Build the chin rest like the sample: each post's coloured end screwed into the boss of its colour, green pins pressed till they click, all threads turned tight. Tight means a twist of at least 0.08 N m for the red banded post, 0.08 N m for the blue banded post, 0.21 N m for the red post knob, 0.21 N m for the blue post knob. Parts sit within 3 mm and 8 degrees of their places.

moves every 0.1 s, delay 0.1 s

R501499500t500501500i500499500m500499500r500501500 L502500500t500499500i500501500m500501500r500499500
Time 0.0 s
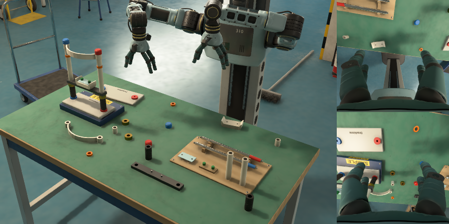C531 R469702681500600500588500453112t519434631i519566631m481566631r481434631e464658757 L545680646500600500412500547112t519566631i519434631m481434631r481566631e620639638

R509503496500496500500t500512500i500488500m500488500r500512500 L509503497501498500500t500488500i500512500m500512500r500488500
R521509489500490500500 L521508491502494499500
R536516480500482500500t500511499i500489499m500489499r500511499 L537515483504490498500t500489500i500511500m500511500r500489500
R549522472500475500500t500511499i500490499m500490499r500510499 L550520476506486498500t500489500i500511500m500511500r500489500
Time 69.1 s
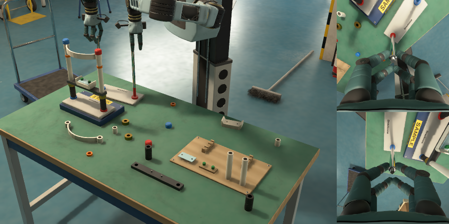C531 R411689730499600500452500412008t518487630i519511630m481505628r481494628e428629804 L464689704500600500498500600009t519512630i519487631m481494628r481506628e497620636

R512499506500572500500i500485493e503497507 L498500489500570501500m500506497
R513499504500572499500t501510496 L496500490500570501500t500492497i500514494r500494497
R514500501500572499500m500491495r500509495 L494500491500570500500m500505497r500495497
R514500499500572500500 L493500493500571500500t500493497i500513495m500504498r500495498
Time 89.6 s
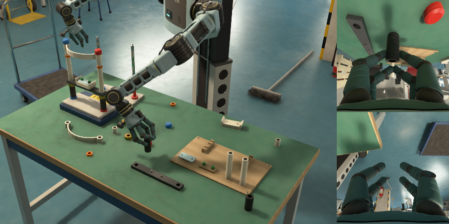C531 R381718795528592527429500571029t518477631i519523631m481523631r481478631e431641812 L482736589562573472541501591019t519517630i519482630m481496626r481506626e512656621

L492455569501470499500
L492455571501469499500t500478490m500519488r500480488e494479500
L492455572501468499500e495475500
L492455572501468499500i500534481m500518488r500481488e496473500
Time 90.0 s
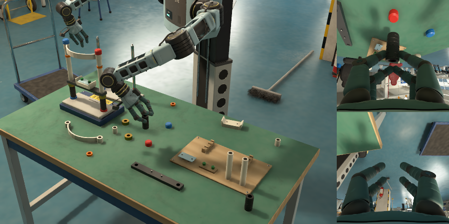C531 R381718795528592527429501571029t518477631i519523631m481523631r481478631e431640812 L480721612567574493510501599019t519517630i519482631m481496626r481506626e513649619

L493456573501468499500e498477499
L493456573501468499500
L493456573501468499500t500479491i500533482m500518489r500481489
L491456573501468499500
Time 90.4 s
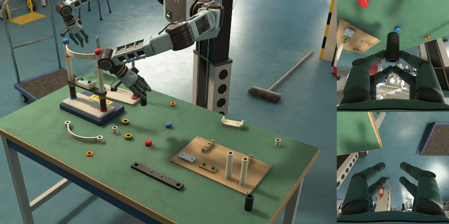C531 R381718795528592527429501571029t518477631i519523631m481523631r481478631e431641812 L477707636565574516476501597019t519517630i519482630m481496626r481506626e513641618

L488457572501467499500
L483458571501467499500
L477459570502466499500e495486504
L470461569502466499500e490488507
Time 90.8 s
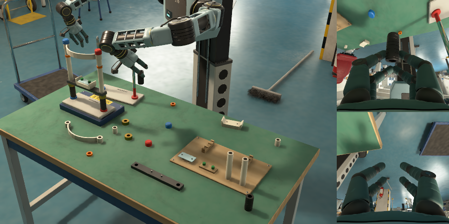C531 R381718795528592527429501571029t518477631i519523631m481523631r481478631e431641812 L473693660556574538443501582019t519517630i519482630m481496626r481506627e514637617

L464463567502466500500e485490510
L458466565501467500500
L453467562501467500500
L449469560501468500500
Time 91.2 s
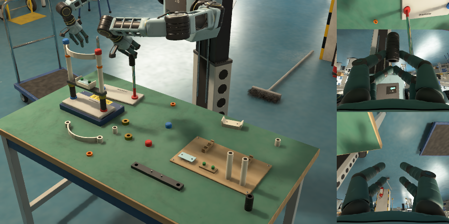C531 R381718795528592527429500571029t518477631i519523631m481523631r481478631e431641812 L460682682539574555417501556019t519517630i519482630m481496626r481506627e510632620

L446470559501468500500
L445471558501468501500t500480492m500517490r500482490
L446471559501467501500
L446471559501467501500e475479534
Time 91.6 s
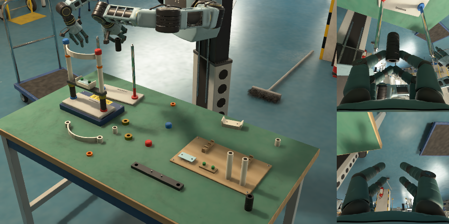C531 R381718795528592527429500570029t518477631i519523631m481523631r481478631e431641812 L442673702518574565403501525019t519517630i519482630m481495626r481506627e501629628

L446471558501468501500e475477539
L447472557501469502500i500532483m500516490e476476544
L450475554501470502500t500480492i500531484r500483490
L461489543501476502500
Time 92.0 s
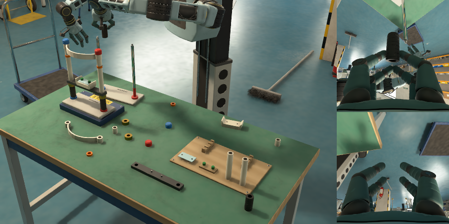C531 R381718795528592527429500570029t518477631i519523631m481523631r481478631e431641812 L424664721494574567400501490019t519517630i519482630m481495626r481506627e493621640

L474504529501483501500t500481492m500516491r500484490
L486509515m500515491
L494507506501495501500
L499502501
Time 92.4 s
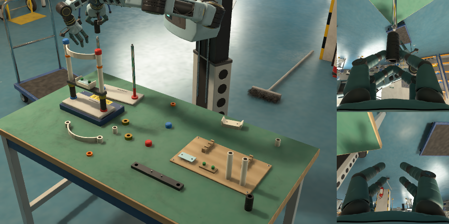C531 R381718795528592527429501571029t518477631i519523631m481523631r481478631e431641812 L415664730482574565404501472019t519518630i519482630m481495626r481506627e489618650

hold
L502499500
hold
hold
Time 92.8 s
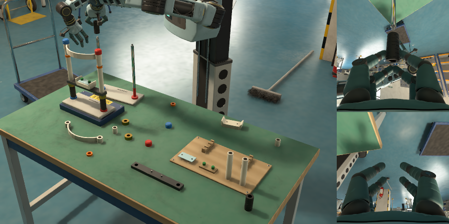C531 R381718795528592527429501571029t518477631i519523631m481523631r481478631e431641812 L415664731480573565404500471019t519518630i519482630m481495626r481506627e489618651

hold
L502502499
L501504499
L501506499
L501507500501500499500
L501507500
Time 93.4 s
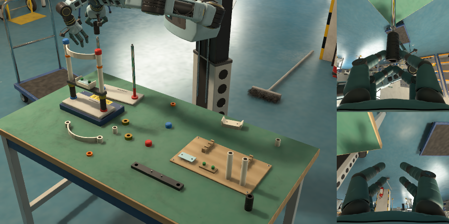C531 R381718795528592527429501571029t518477631i519523631m481523631r481478631e431641812 L414665730480573565404500471019t519518630i519482630m481495626r481506627e488619651

L501507499
L501506499
L502507499
L502507499
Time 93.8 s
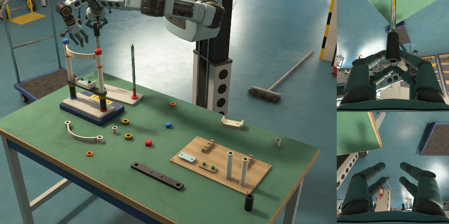C531 R381718795528592527429501571029t518477631i519523631m481523631r481478631e431641812 L414668730481573566404502471019t519518630i519482630m481495626r481506627e488621651

L502507499
L502507499
L502507499
L502506500
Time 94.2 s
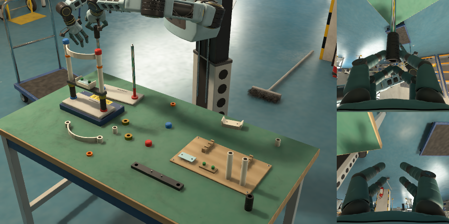C531 R381718795528592527429501571029t518477631i519523631m481523631r481478631e431641812 L414670730481573566404502471019t519518630i519482630m481495626r481506627e488622650

L502504500
hold
hold
hold
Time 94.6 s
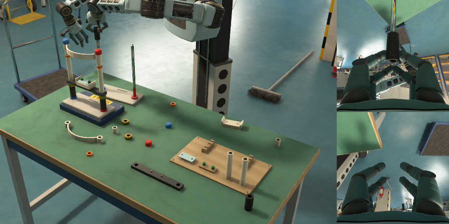C531 R381718795528592527429501571029t518477631i519523631m481523631r481478631e431641812 L414672730481573566404502471019t519518630i519482630m481495626r481506627e487623650

L502514499
L501531499
L501549499
L501559500
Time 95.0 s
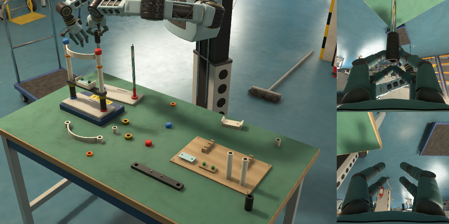C531 R381718795528592527429500571029t518477631i519523631m481523631r481478631e431641812 L414678730481573566404502471019t519518630i519482630m481495626r481506627e487625650

L502566500
L502568500
L502569500
L502569499
